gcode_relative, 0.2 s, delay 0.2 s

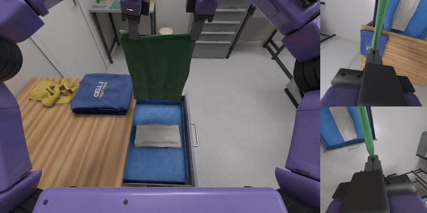R 574 -119 1253, 20 0 -98, 98 -2 20, 6. L 577 89 1253, 20 15 -97, -98 5 -20, 5. Base. Head 0 56. Camera 122 0 1481, 56 0 -83, 0 -100 0

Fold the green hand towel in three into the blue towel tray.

T1 G91 G1 X7.2 Y0.0 Z-15.7 A0.1 B0.3 C0.1 S6.3
T2 G91 G1 X6.9 Y-0.1 Z-15.5 A0.0 B0.0 C0.0 S0.0
